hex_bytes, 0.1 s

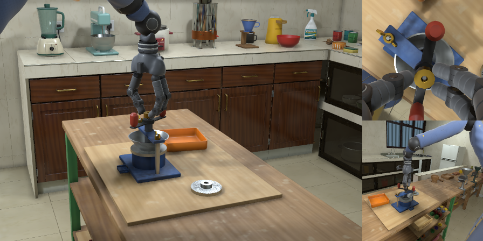R -95 408 1389, -1 100 1, 87 1 -50, 25, tips 0 -24 177, 15 23 178, -15 24 179. Base. Camera 616, 1 30 95, 100 -2 0

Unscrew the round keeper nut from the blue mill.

8027FA7F9809803A6ED0580080080080080080080080E7FB800800800
